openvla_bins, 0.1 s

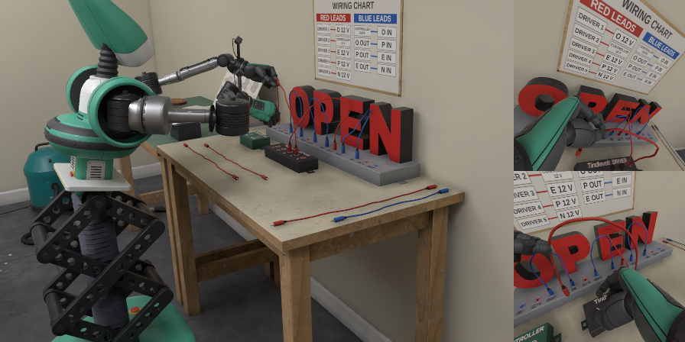R 48 -182 1942, 22 45 86, 97 2 -25, 11, tips 15 28 124, 15 66 125, 7 43 74, -10 40 66, -22 40 59. L 68 -319 1977, 48 68 -55, -85 20 -49, 0, tips 15 -41 126, 17 -53 126, 7 -45 62, -11 -43 56, -22 -42 51. Base. Camera 578, -6 -95 -31

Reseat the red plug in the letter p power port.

131 125 138 128 128 128 31 128 128 128 128 128 128 128 128 128 128 128 128 128 128 128 128 128 128 128 128 128 0 128 128 128 128 128 128 128 128 128 128 128 128 128 128 128 128 128 128
